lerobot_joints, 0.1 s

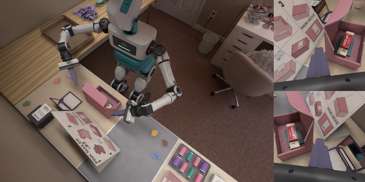R joints 68 57 -53 110 -90 61 -7, 544 -136 196, 45 63 -64, 81 -58 0, 0. L joints 63 51 -38 84 -77 79 -41, 580 212 194, 30 -71 -64, -92 -39 0, 0. Torso joints 290. Base. Camera 813 474 1132, -43 -21 -88, -53 85 6
{"right_j1.pos": 67.5, "right_j2.pos": 56.7, "right_j3.pos": -52.5, "right_j4.pos": 109.5, "right_j5.pos": -90.0, "right_j6.pos": 60.9, "right_j7.pos": -7.2, "right_grip.pos": 0, "left_j1.pos": 62.6, "left_j2.pos": 50.7, "left_j3.pos": -38.3, "left_j4.pos": 84.4, "left_j5.pos": -77.5, "left_j6.pos": 78.7, "left_j7.pos": -41.2, "left_grip.pos": 0, "t1.pos": 290.5, "forward.pos": 0.0, "left.pos": 0.0, "turn_left.pos": 0.0}

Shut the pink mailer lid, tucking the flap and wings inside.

{"right_j1.pos": 64.6, "right_j2.pos": 55.5, "right_j3.pos": -52.0, "right_j4.pos": 107.3, "right_j5.pos": -87.7, "right_j6.pos": 57.1, "right_j7.pos": -13.6, "right_grip.pos": 0, "left_j1.pos": 61.1, "left_j2.pos": 48.4, "left_j3.pos": -37.6, "left_j4.pos": 81.5, "left_j5.pos": -75.6, "left_j6.pos": 77.8, "left_j7.pos": -46.4, "left_grip.pos": 0, "t1.pos": 290.5, "forward.pos": 0.1, "left.pos": 0.0, "turn_left.pos": 0.0}
